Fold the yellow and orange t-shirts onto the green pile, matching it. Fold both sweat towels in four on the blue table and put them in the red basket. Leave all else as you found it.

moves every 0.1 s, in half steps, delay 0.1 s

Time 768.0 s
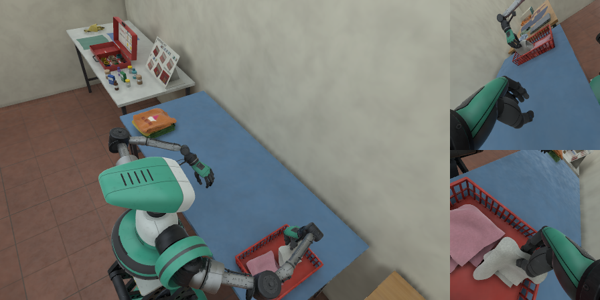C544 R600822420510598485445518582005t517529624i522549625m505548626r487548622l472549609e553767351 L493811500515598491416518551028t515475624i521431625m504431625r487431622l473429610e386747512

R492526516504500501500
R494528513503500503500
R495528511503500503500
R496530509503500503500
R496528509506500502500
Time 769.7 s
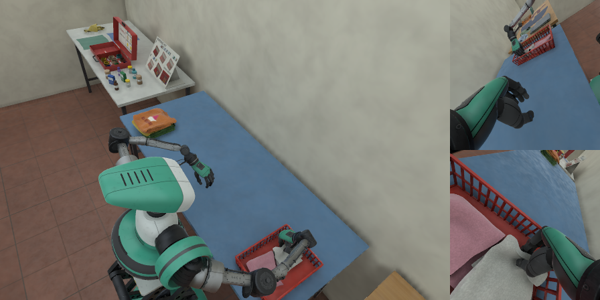C544 R597838425504600494442508581005t517529624i522550625m505548626r487548622l472549609e551774357 L493811500516598491416518551028t515475624i521431625m504431625r487431622l473429610e386748512

R500498506503488503500
R500498508503486503500
R500498506503488503500
R500498506504488501500
R503498505504490501500
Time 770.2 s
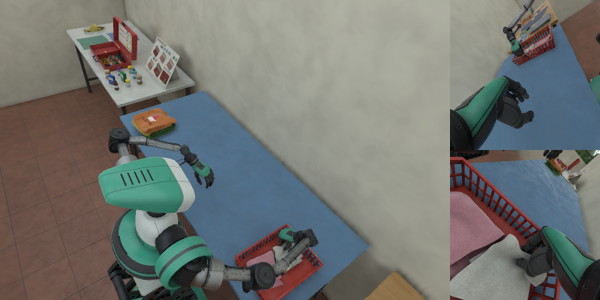C544 R597837427503600497434504575005t518529624i522550626m505548626r487548622l472549609e551774363 L493811500516598491416518551028t515475624i521431625m504431625r487431622l473429610e386748512

R501498504
hold
hold
hold
Rt502537483i497479490m500490494r500502500l499502500
Rt499521493i499495497m499504498r500511501l498509501
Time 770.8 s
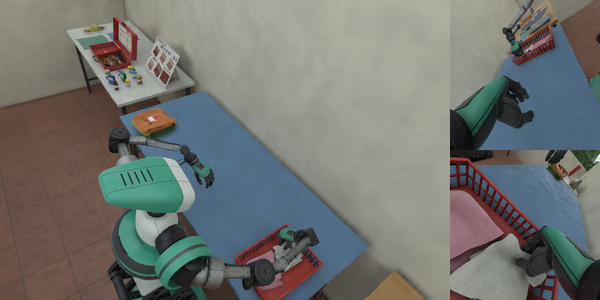C544 R598837427502600498432503573005t518530624i522550626m504548626r487548622l472549609e551773364 L493811500516598491416518551028t515475624i521431625m504431625r487431622l473429610e386748512

R500500500499500502500t498500499i500515501m500514500r500520500l499519501
R499500502501500502500t498492500i500518500m500519499r500520500l500520500
Rt497489501i499519499m502515499r501512499l501512499
Rt498490501i499512498m501512500r501506499l502507499
R500500500501500502500t499497500i500503499m501505500
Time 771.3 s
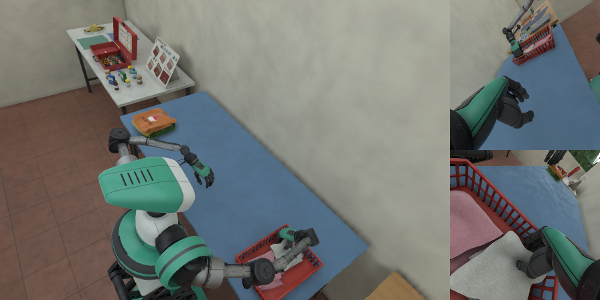C544 R597837428501600499432502573033t515523624i521572626m504569625r488570622l472571610e551773365 L493811500516598491416518551028t515475624i521431625m504431625r487431622l473429610e386748512

Rt500501500
Rm500499500l500501500
R500500500502500501500i500499500
hold
R500500500501500502500
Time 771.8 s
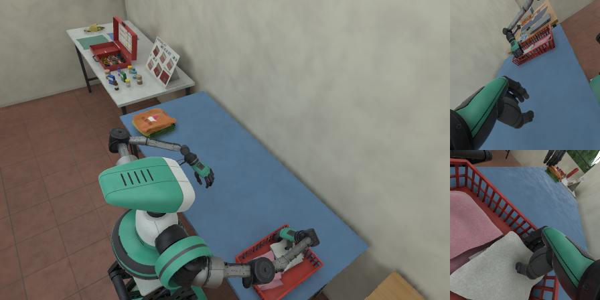C544 R597837428500600500432500573035t515522624i521572625m504572625r488572621l473574609e551773366 L493811500516598491416518551028t515475624i521431625m504431625r487431622l473429610e386748512

hold
R499498502
hold
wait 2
R501484498
R501466496500504500500
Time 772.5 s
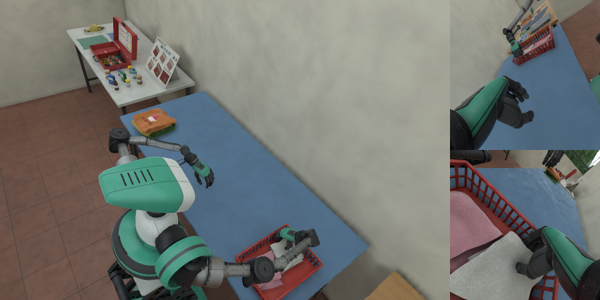C544 R597837428499600501432499573035t515522624i521572625m504571625r488572621l473574609e551773366 L493811500516598491416518551028t515475624i521431625m504431625r487431622l473429610e386748512

R502458492501506498500
R501460490499508498500e508486463
R499462487498510499500e506486460
R500462485500516500500e504488453
R499466479502520501500e502496445
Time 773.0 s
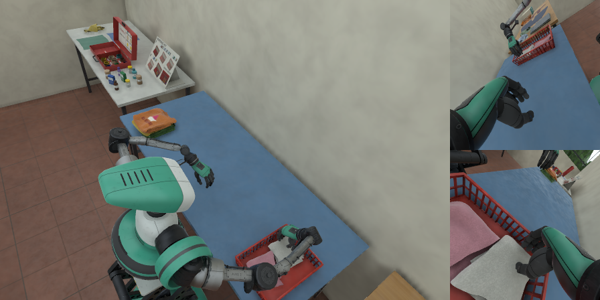C544 R598827426500600500437500578035t515522624i521572625m504571625r488572621l473574609e553770356 L493811500516598491416518551028t515475624i521431625m504431625r487431622l473429610e386748512

R500462475502520501500
R497466472499520502500
R497466472500522500500
R497472472500524500500
R497476472500524500500
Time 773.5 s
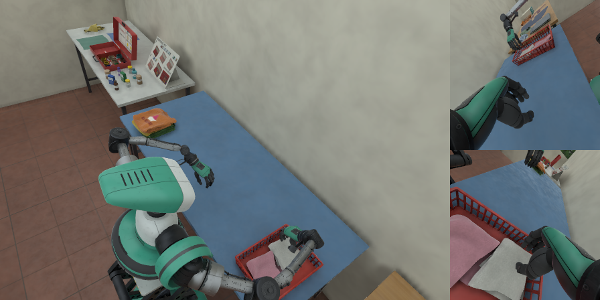C544 R597818419501600500453500588035t515522624i521572625m504571625r488572621l473574609e552769342 L493811500516598491416518551028t515475624i521431625m504431625r487431622l473429610e386747512

R496482474499522502500
R498484477500522500500
R497486479500524500500
R497488479500524500500
R497488481502522501500
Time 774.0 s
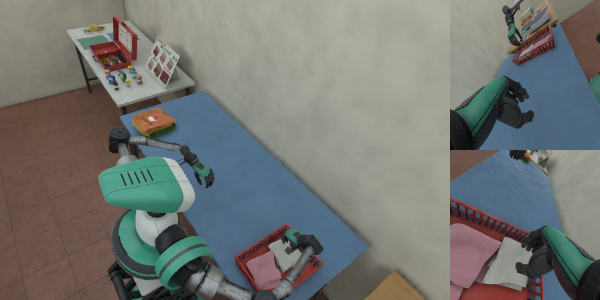C544 R597814413500600500472500596035t515522624i521572625m504571625r488572621l473574609e549767330 L493811500516598491416518551028t515475624i521431625m504431625r487431622l473429610e386748512

R496490482502520501500
R496492484500520500500
R496494484499518502500
R496494484499518502500
R497496487500518500500
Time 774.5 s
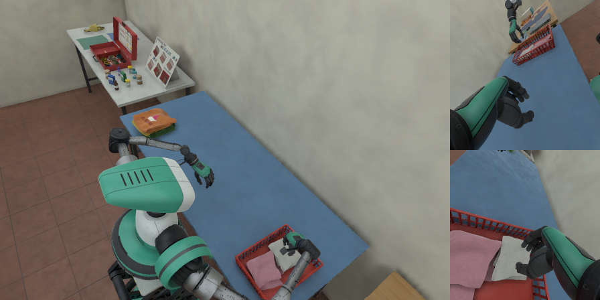C544 R596812409500600500491500600035t515522624i521572625m504571625r488572621l473574609e546764323 L493811500516598491416518551028t515475624i521431625m504431625r487431622l473429610e386748512

R497496489500516500500
R496498491500514500500
R498498493500510500500
hold
hold
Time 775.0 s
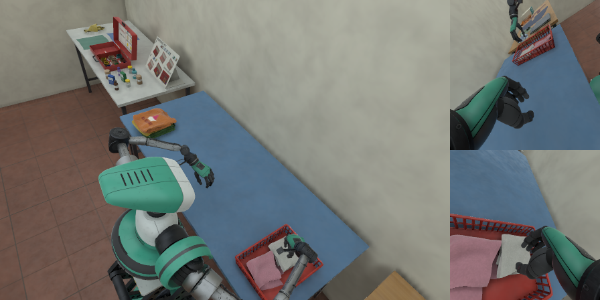C544 R595811407500600500502500600035t515522624i521572625m504571625r488572621l473574609e544763319 L493811500516598491416518551028t515475624i521431625m504431625r487431622l473429610e386748512

R500500500
R499500498t500497500i500503500m500503500r500503500l500503500
R496502484500506500500
R491504471500512500500
R489506464500514500500
R487508463500514500500
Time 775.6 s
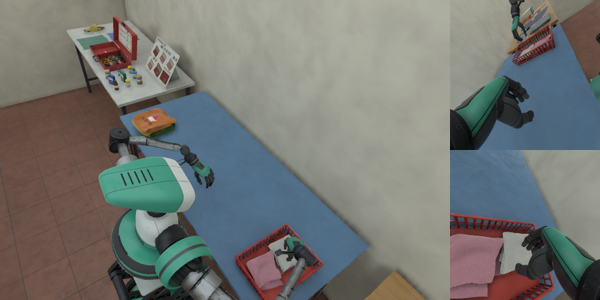C544 R594812402500600500508500600040t515519624i521575625m504574625r488575621l473577609e541761314 L493811500516598491416518551028t515475624i521431625m504431625r487431622l473429610e386747512

R487512463500516500500
R487518463500518500500
R489522464502520501500
R488524466502520501500
R489526470500520500500
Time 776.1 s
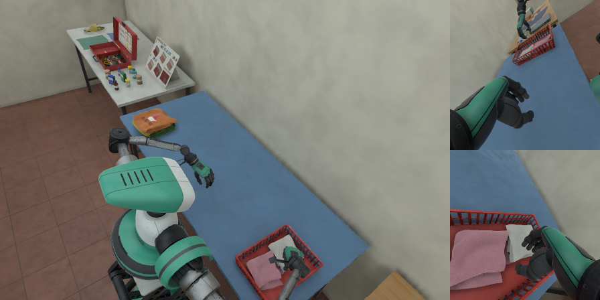C544 R591817392500600501526499597040t515519624i521575625m504574625r488575621l473577609e535755305 L493811500516598491416518551028t515475624i521431625m504431625r487431622l473429610e386748512

R492528475500520500500
R494532482500520500500
R495534486500520500500
R496532493500516500500
R497532495500512500500
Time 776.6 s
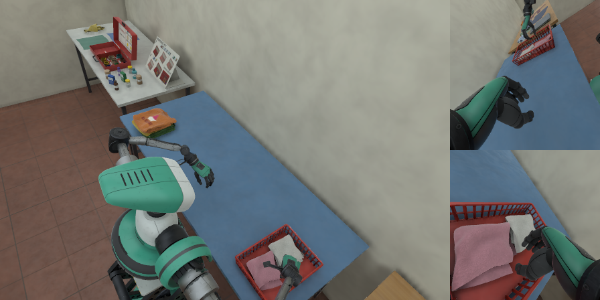C544 R590826388500600501541499591040t515519624i521575625m504574625r488575621l473577609e532753302 L493811500516598491416518551028t515475624i521431625m504431625r487431622l473429610e386748512

R500534500
R499538502
R500540500
R500538500
R500524500
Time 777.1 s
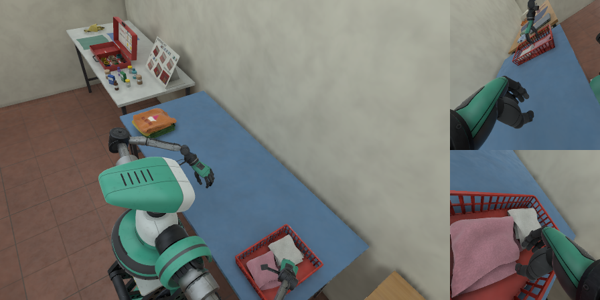C544 R590834388500600501542499591040t515519624i521575625m504574625r488575621l473577609e533756304 L493811500516598491416518551028t515475624i521431625m504431625r487431622l473429610e386747512

hold
hold
hold
R500504500500502500500
R502508501
R501514502502502501500
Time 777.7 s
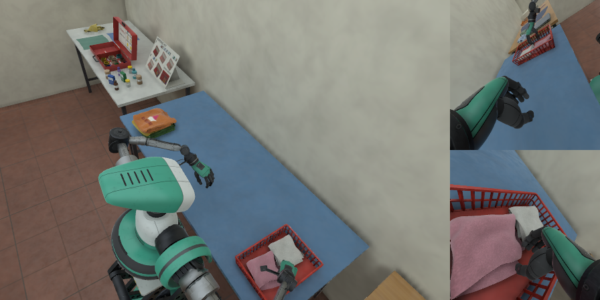C544 R590837388500600501543499590040t515519624i521575625m504574625r488575621l473577609e533757304 L493811500516598491416518551028t515475624i521431625m504431625r487431622l473429610e386747512

R501514502502502499500
R500514500
R500510500500502500500
R500506500
hold
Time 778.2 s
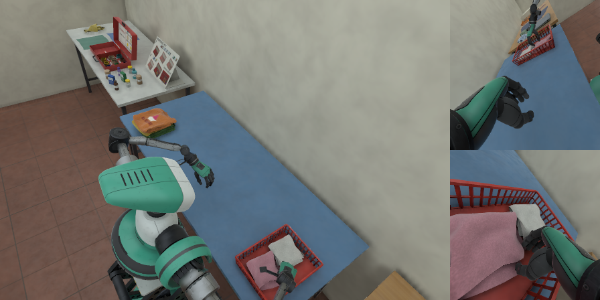C544 R590840389501600502544498590040t515519624i521575625m504574625r488575621l473577609e534759305 L493811500516598491416518551028t515475624i521431625m504431625r487431622l473429610e386747512

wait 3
R500502500
R500504500
R500506500
R500508500
R500508500
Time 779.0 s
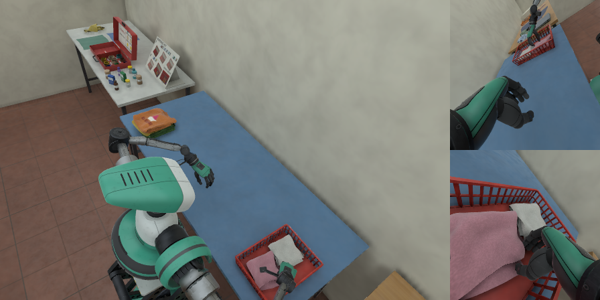C544 R590841389501600502544498590040t515519624i521575625m504574625r488575621l473577609e534759305 L493811500516598491416518551028t515475624i521431625m504431625r487431622l473429610e386747512

R498508499
hold
hold
R500506500
Rt500499500
Ri500500501
Rm500501501
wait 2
Rt500501500i500497500m500499500
R501508498500498500500t500506500i500493500m500493500r500494500l500495500
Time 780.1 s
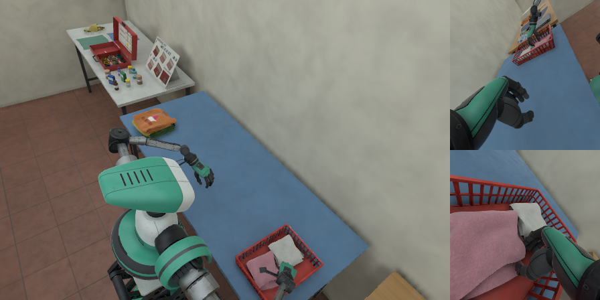C544 R590841389501600502544498590039t515519624i521573626m504574625r488575621l473577609e534759305 L493811500516598491416518551028t515475624i521431625m504431625r487431622l473429610e386748512

R501508498500492500500t500511500m500490500r500489500l500490500
R502506501500488500500i500493499m500495500r500496500
R504506501500484500500t500504500i500494499m500495500r500495500
R505506503500482500500i500497500m500499500r500496500l500496500
R505506503500482500500t501515496i499490498m500495499r500493500l500495500
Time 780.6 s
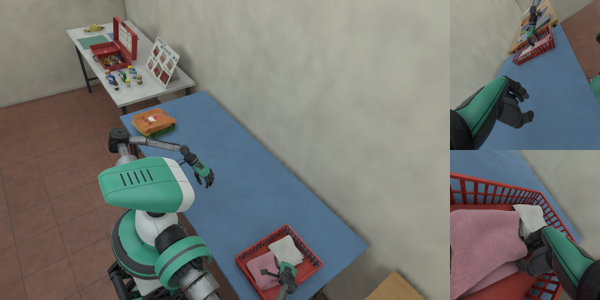C544 R591841389501600502535497594022t516528624i521565625m504564625r488565621l473566610e535761306 L493811500516598491416518551028t515475624i521431625m504431625r487431622l473429610e386748512

R507506504500480500500t502528489i499484495m500493497r500495500l500495500
R507506504500478500500t502527490i499485495m500493498r500496500l500496500
R505504503499476502500t501511496i500492497r500496500l500496500
R505504503499474502500t501500501i500495499m500499501
R505504503500474500500t500495503i500497500r500497500l500497500
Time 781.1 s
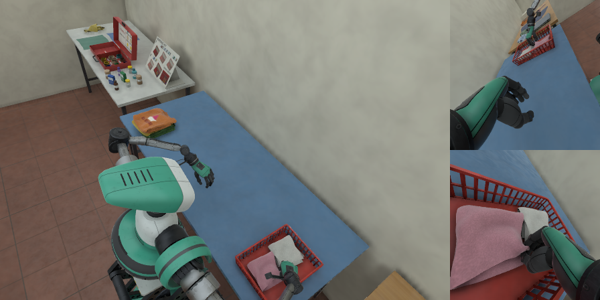C544 R592842390500600502514498599000t516546620i521556624m504556623r488557621l472559610e537764309 L493811500516598491416518551028t515475624i521431625m504431625r487431622l473429610e386747512

R503504503500478500500t499494503i500499501m500501502r500497500l500497500
R504506501500486500500t499494503r500497500
R502506501t499495502r500497500l500498500
Rt499496502l500498500
Rt499496501r500498500
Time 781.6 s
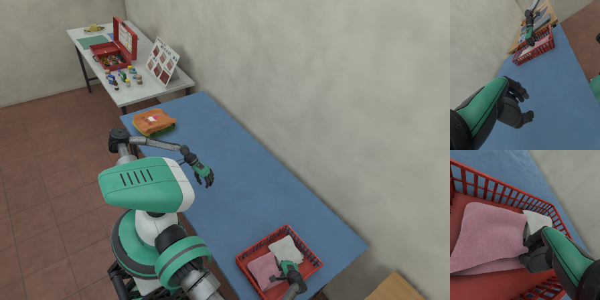C544 R593841391500600503505497600000t516540623i521555624m504555624r488552622l472555610e538766311 L493811500516598491416518551028t515475624i521431625m504431625r487431622l473429610e386747512

Ri500501501l500498500
Rt499496501
hold
Rt500496501
hold
R501500498t500495501i500503500m500503501r499502500l500502500
R502490499t500492502i501508501m500507502r499509501l500507500
R504482499t499490502i501511501m500510502r500510500l501510500
R506476502t499491501i500509501m500509501r500513500l500513500
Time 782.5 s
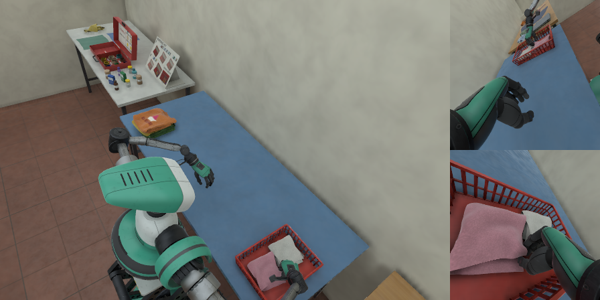C544 R593839391500600502505498600019t515530625i521564626m504564626r487561622l473562610e538766311 L493811500515598491416518551028t515475624i521431625m504431625r487431622l473429610e386748512

R506472502t500495500i500505500
R507470504r500505500l500506500
R507470504
R509470506
R507468504
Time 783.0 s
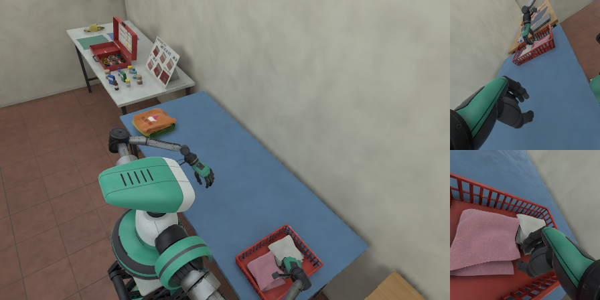C544 R595832392500600503505497600026t515527625i521567625m504567626r487568622l473570610e538764311 L493811500516598491416518551028t515475624i521431625m504431625r487431622l473429610e386747512

R505466505
R503466505500502500500
R502464507
R502466507500502500500
R502464507500502500500
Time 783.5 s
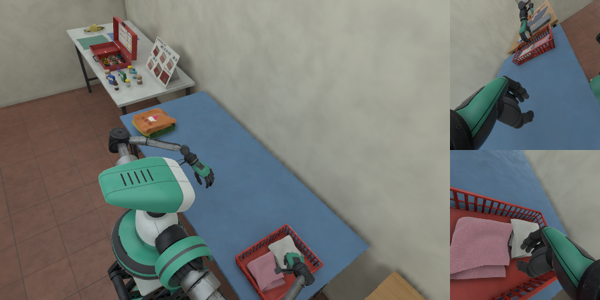C544 R596824393500600503507497600026t515527625i521567625m504567626r487568622l473570610e538762311 L493811500516598491416518551028t515475624i521431625m504431625r487431622l473429610e386747512

R500466508500502500500
R498466508500502500500
R496468509500502500500
R495466511
R495468511500502500500
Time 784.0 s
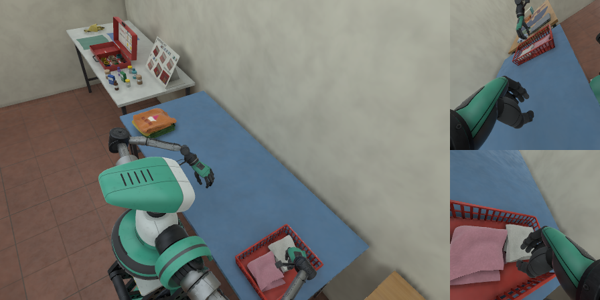C544 R595815395500600503508497600026t515527625i521567625m504567626r487568622l473570610e538760310 L493811500516598491416518551028t515475624i521431625m504431625r487431622l473429610e386747512

R496472509
R494474509502502501500
R494474509
R494474509500502500500
R492476508
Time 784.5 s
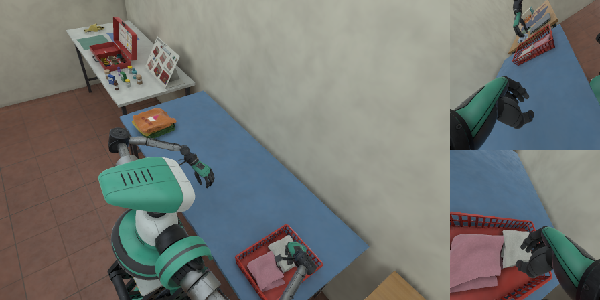C544 R594808398500600503510497599026t515527625i521567625m504567626r487568622l473570610e539759310 L493811500516598491416518551028t515475624i521431625m504431625r487431622l473429610e386747512

R494482507500502500500
hold
hold
hold
R492492506500502500500t500497500i500503500m500503500r500503500l500503500 L500496500500498500500t500505500i500496500m500496500r500495500l500496500
R485484510502504501500t500491500i500508500m500508500r500508500l500508500 L498492499500496500500t500510500i500490500m500490500r500490500l500490500
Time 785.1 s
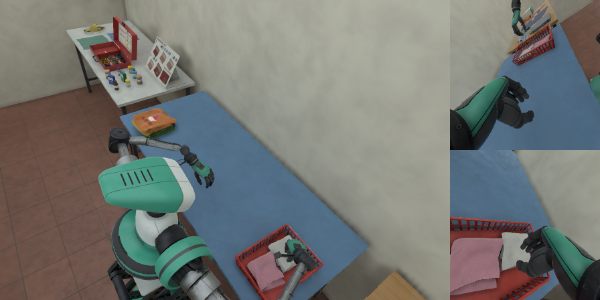C544 R593806399500600503511497599026t515526625i521567625m504567626r487568622l473570610e539758310 L493811500515598491416518551029t515475624i521431625m504431625r487431622l473429610e386747512

R480480513502504501500t500486500i500513500m500513500r500512500l500513500 L498488499500494500500t500515500i500486500m500486500r500487500l500489500
R477482515502504501500t500484500i500516500m500516500r500514500l500516499 L498488499500492500500t500517500i500484500m500484500r500485500l500487499
R479482515502504501500t500483500i500517500m500517500r500516500l500515498 L500488500500492500500t500518500i500483500m500483500r500483500l500487498
R479480515502506501500t500483500i500517500m500517500r500517500l500513496 L499488502500494500500t500518500i500483500m500483500r500482500l500487496
R477480515t500482499i500516500m500517500r500515499l500513494 L499488502500494500500t500517498i500487499m500483500r500483500l500488495
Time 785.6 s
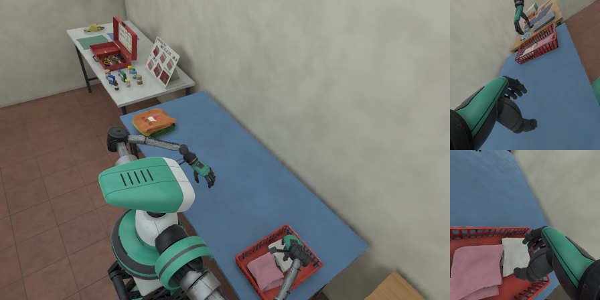C544 R587801403500600505515495599076t515502625i521593626m504592626r487592622l472594608e538756309 L493808500516598492413518545083t515502625i521404626m504405625r487404622l472406607e384744511

R477480517501506498500t500486498i500511499m500514499r500512500l500511495 L498488499500494500500t500510498i500492499
R475480518502506499500i500507498r500508500 L498488499500492500500t500505499i500495499r500495499l499493496
R474478520502506501500r500506500 L498486499500492500500i500497499l499495497
R472480520502506501500 L498486499500492500500r500499500
R472480521502506501500 L498486499500492500500
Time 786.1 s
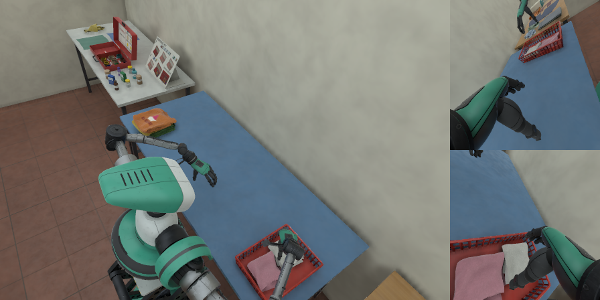C544 R582796407501600506520494598096t515488623i521605624m504606625r487606622l473603603e537755308 L492806500516598493410518540096t515513623i521396625m504394625r487394621l473399604e383740510

R472482521502506499500 L498488499500490500500
R470482521502506499500 L498486499500490500500
R467484522502508501500 L498486499500490500500
R465486524502508501500 L498486499500490500500
R464488526502508501500 L498488499499490502500
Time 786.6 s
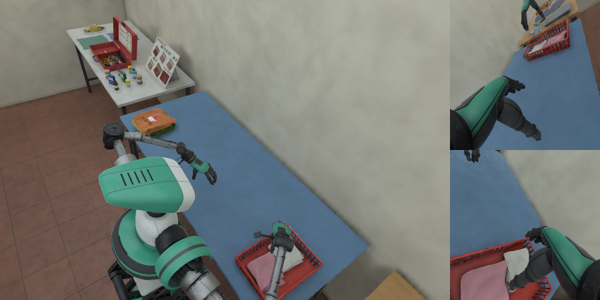C544 R573792413502600508527492596096t515488623i521605624m504606625r487606622l473603603e538755308 L492802500517598495407518532096t515512623i521397625m504394625r487393622l472398604e381736509

R464490526502508499500 L500488500500492500500
R464490526502508499500e505498503 L500486500500492500500
R464490526502508499500 L498486499500490500500
R464490526502508501500 L499488498500490500500
R462492525502508501500 L499488498500490500500
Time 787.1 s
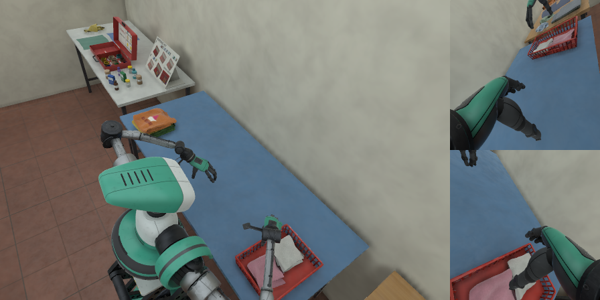C544 R565790419503600509533490594096t515488623i521605624m504606625r487606622l473603603e539756310 L491799500517598496405517525096t515512623i521397625m504394625r487393622l472398604e380732507

R464492526502506501500 L498488499500492500500
R465492524501506498500 L498488499500492500500
R465494524501508498500 L501488498500492500500
R465494524502508499500 L501490498500492500500
R465494524502508501500 L498490499500492500500
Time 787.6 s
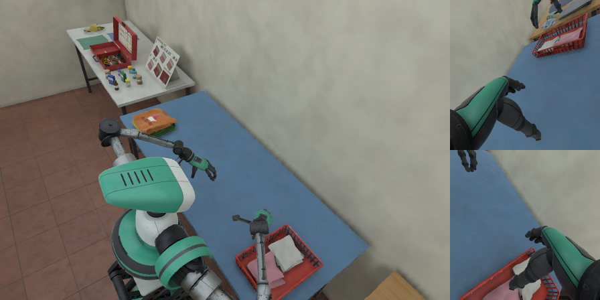C544 R556788426504599510539489591096t515488623i521605624m504606625r487606622l473603603e543759316 L491796499517598497403517517096t515512623i521397625m504394625r487393622l472398604e380728505

R467494524500506500500 L498490499500492500500
R467494522500506500500 L498490499500492500500
R470496521502506499500 L498492499500492500500
R470496521502506499500 L500492500500492500500
R470496521502506501500 L501492498500492500500
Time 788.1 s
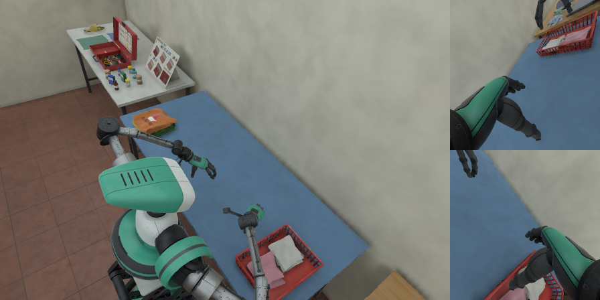C544 R547787432506599511545487588096t515488623i521605624m504606625r487606622l473603603e546762323 L491794499517598498402517510096t515512623i521397625m504394625r487393622l472398604e379723504

R472496520500506500500 L501492498500494500500
R473498518500506500500 L498494499500494500500
R473498518501506498500 L498494499502494501500
R475498518 L499494498500494500500
R475498516502504501500 L499494498500494500500
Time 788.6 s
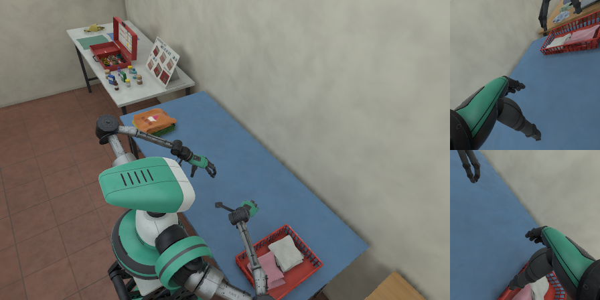C544 R540786437506599512549487586096t515488623i521605624m504606625r487606622l473603603e550765332 L491792499517599499402517505096t515512623i521397625m504394625r487393622l472398604e380720502

R477498517502504501500 L500494500500494500500
R485498510 L500496500
hold
R498500499
hold
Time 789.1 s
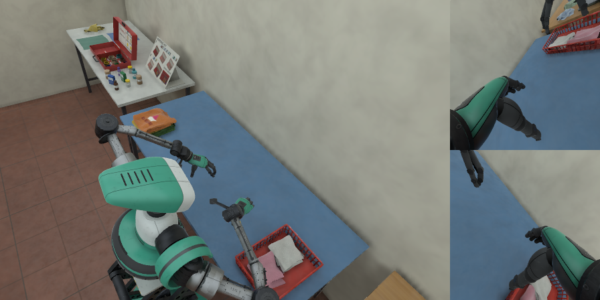C544 R537786439507599512551486585096t515488623i521605624m504606625r487606622l473603603e551767336 L491791499517599500401517502096t515512623i521397625m504394625r487393622l472398604e380718501

hold
hold
hold
hold
hold
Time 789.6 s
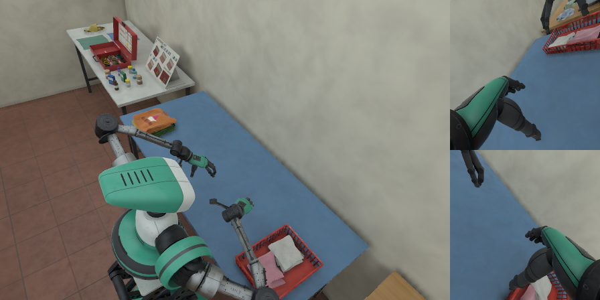C544 R537786439507599512551486585096t515488623i521605624m504606625r487606622l473603603e551767336 L491791499517599500401517502096t515512623i521397625m504394625r487393622l472398604e380719501

hold
hold
hold
